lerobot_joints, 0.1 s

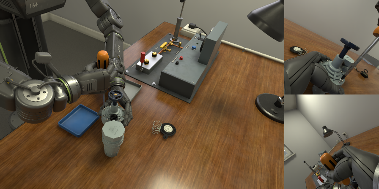R joints 91 56 -110 71 12 63 155, 561 -211 250, -40 91 -12, 91 41 5, 11, tips 13 28 103, 20 51 105, 5 51 105, -8 34 53, -18 33 48. L joints 50 -3 -70 58 -1 -12 127, 601 -223 70, 8 -95 -31, -100 -8 0, 72, tips 13 1 105, 18 -88 105, 3 -79 106, -10 -79 103, -23 -77 90. Torso joints 638. Camera 840 -581 566, -29 69 -67, 87 49 12
{"right_j1.pos": 91.0, "right_j2.pos": 55.9, "right_j3.pos": -110.3, "right_j4.pos": 71.3, "right_j5.pos": 12.0, "right_j6.pos": 62.5, "right_j7.pos": 155.0, "right_grip.pos": 13, "right_thumb_x.pos": 13.1, "right_thumb_y.pos": 27.5, "right_thumb_z.pos": 103.5, "right_index_x.pos": 20.0, "right_index_y.pos": 50.7, "right_index_z.pos": 104.9, "right_middle_x.pos": 4.7, "right_middle_y.pos": 50.7, "right_middle_z.pos": 105.0, "right_ring_x.pos": -8.0, "right_ring_y.pos": 33.8, "right_ring_z.pos": 52.9, "right_little_x.pos": -17.7, "right_little_y.pos": 32.8, "right_little_z.pos": 48.2, "left_j1.pos": 49.9, "left_j2.pos": -2.9, "left_j3.pos": -70.4, "left_j4.pos": 58.0, "left_j5.pos": -0.8, "left_j6.pos": -12.3, "left_j7.pos": 126.5, "left_grip.pos": 89, "left_thumb_x.pos": 12.5, "left_thumb_y.pos": 1.0, "left_thumb_z.pos": 104.7, "left_index_x.pos": 18.0, "left_index_y.pos": -87.9, "left_index_z.pos": 104.6, "left_middle_x.pos": 3.3, "left_middle_y.pos": -78.9, "left_middle_z.pos": 106.2, "left_ring_x.pos": -10.3, "left_ring_y.pos": -78.6, "left_ring_z.pos": 102.9, "left_little_x.pos": -23.0, "left_little_y.pos": -77.4, "left_little_z.pos": 90.3, "t1.pos": 638.0}

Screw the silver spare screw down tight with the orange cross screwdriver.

{"right_j1.pos": 90.5, "right_j2.pos": 57.9, "right_j3.pos": -109.9, "right_j4.pos": 74.8, "right_j5.pos": 13.2, "right_j6.pos": 57.7, "right_j7.pos": 153.3, "right_grip.pos": 0, "right_thumb_x.pos": 15.0, "right_thumb_y.pos": 47.8, "right_thumb_z.pos": 95.6, "right_index_x.pos": 18.3, "right_index_y.pos": 40.6, "right_index_z.pos": 101.6, "right_middle_x.pos": 4.4, "right_middle_y.pos": 40.2, "right_middle_z.pos": 100.1, "right_ring_x.pos": -8.0, "right_ring_y.pos": 33.8, "right_ring_z.pos": 50.9, "right_little_x.pos": -16.6, "right_little_y.pos": 32.8, "right_little_z.pos": 46.8, "left_j1.pos": 49.9, "left_j2.pos": -2.9, "left_j3.pos": -70.5, "left_j4.pos": 57.8, "left_j5.pos": -0.6, "left_j6.pos": -12.2, "left_j7.pos": 126.6, "left_grip.pos": 70, "left_thumb_x.pos": 11.6, "left_thumb_y.pos": -18.2, "left_thumb_z.pos": 105.8, "left_index_x.pos": 16.2, "left_index_y.pos": -78.6, "left_index_z.pos": 107.0, "left_middle_x.pos": 3.4, "left_middle_y.pos": -65.0, "left_middle_z.pos": 104.7, "left_ring_x.pos": -10.3, "left_ring_y.pos": -77.5, "left_ring_z.pos": 103.2, "left_little_x.pos": -23.0, "left_little_y.pos": -77.5, "left_little_z.pos": 90.3, "t1.pos": 637.6}
